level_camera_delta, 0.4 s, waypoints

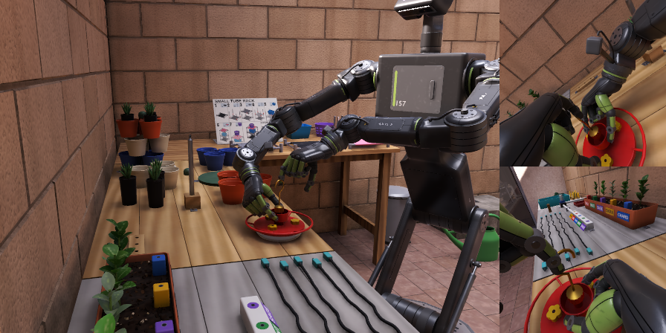R 76 412 1145, 65 70 -30, -40 -2 -92, 29, tips 21 16 124, 19 76 125, 6 45 63, -10 43 56, -22 42 51. L 127 329 1166, -29 95 -7, 92 30 24, 43, tips 15 -7 124, 15 -87 125, 6 -44 74, -10 -40 66, -21 -39 59. Base. Camera 469, 0 23 97, 100 0 0

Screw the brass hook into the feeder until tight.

R501511508502500500484t497540487i502462485m500500500r500500500l500500500 L503505487500499500496t500500500i499508500m500500500r500500500l500500499 B500500500
